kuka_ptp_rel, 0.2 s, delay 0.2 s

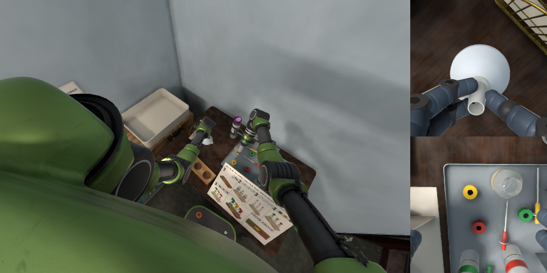R joints -25 43 37 22 -114 32, 565 49 221, -1 2 -100, 100 -9 -2, 116, tips 0 -67 146, 12 66 147, -12 66 147. L joints 7 15 64 -22 -43 -144, 599 313 109, 0 0 -100, 86 51 0, 6, tips 0 13 144, 12 -9 146, -12 -10 146. Torso joints 803. Base. Camera 94 36 1043, 45 26 -86, 50 -87 0

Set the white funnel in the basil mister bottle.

R: PTP_REL {A1 3.98, A2 -4.15, A3 3.88, A4 10.35, A5 4.48, A6 11.33}
R: GRIP(103.0)
R: SET_thumb({thumb_x 0.0, thumb_y 1.7, thumb_z -0.1})
R: SET_index({index_x 0.0, index_y -3.7, index_z -0.1})
R: SET_middle({middle_x 0.0, middle_y -3.7, middle_z -0.1})
L: PTP_REL {A1 0.09, A2 -0.28, A3 1.29, A4 0.83, A5 -1.09, A6 -0.20}
L: GRIP(0.0)
